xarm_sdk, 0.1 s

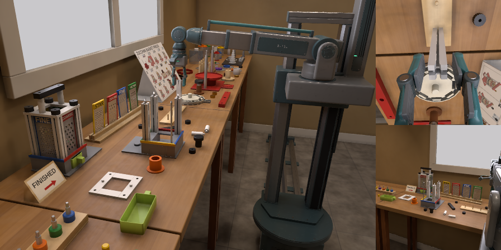R 141 -637 140, 0 0 -100, -1 -100 0, 37. Base. Camera 1564 -239 508, -90 -22 -37, -24 97 2
arm.set_servo_cartesian([141.1, -636.6, 140.3, 180.0, -0.2, -0.3])
arm.set_gripper_position(330)
base.move(0.0, 0.0, 0.0)

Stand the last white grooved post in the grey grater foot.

arm.set_servo_cartesian([141.1, -636.7, 138.2, 179.9, -0.2, -0.3])
arm.set_gripper_position(108)
